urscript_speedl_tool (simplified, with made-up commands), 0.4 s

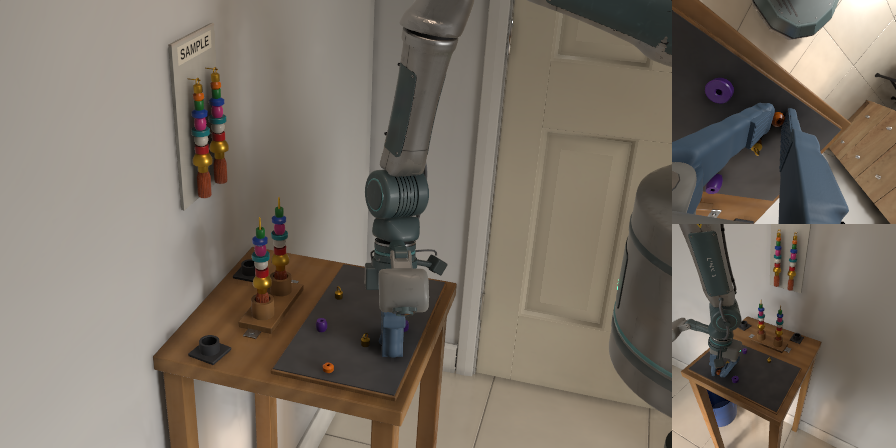R 97 787 1117, 0 97 -24, 2 -24 -97, 14. Base. Camera 1609, 0 45 89, 100 -1 0

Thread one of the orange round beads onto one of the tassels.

speedl(in_tool([-0.006, 0.017, -0.077, 0.00, 0.01, 0.00]), a=5)
rq_move(223)
set_base([0.000, 0.000, 0.000])
